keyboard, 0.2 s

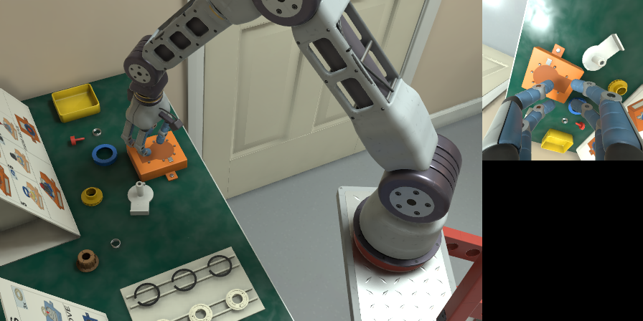R -146 1072 933, -7 100 6, -59 1 -81, 25, tips 18 -21 146, 18 21 147, -18 21 147, -18 -20 146. Camera 1165, 5 77 64, 100 -6 0

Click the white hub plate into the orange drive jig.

> a10 r3 s25 q17
